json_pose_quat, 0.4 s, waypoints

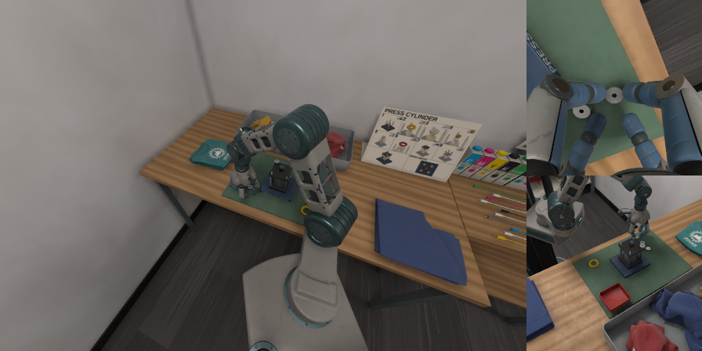R 502 147 58, 0 0 -100, 27 96 0, 33, tips 0 -26 157, 26 0 157, 0 26 157, -26 0 158. Base. Camera 16 149 733, 64 -12 -76, -18 -98 0
{"arm": {"position": [0.502, 0.147, 0.058], "rotation": [0.001, -0.139, -0.990, -0.002], "gripper": 0.033, "thumb": [0.000, -0.026, 0.157], "index": [0.026, 0.000, 0.157], "middle": [0.000, 0.026, 0.157], "ring": [-0.026, 0.000, 0.158]}, "base": [0.000, 0.000, 0.000]}

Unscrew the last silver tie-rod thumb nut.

{"arm": {"position": [0.502, 0.147, 0.073], "rotation": [0.002, -0.138, -0.990, -0.001], "gripper": 0.011, "thumb": [0.000, -0.013, 0.158], "index": [0.015, 0.000, 0.157], "middle": [0.000, 0.015, 0.157], "ring": [-0.014, 0.000, 0.158]}}
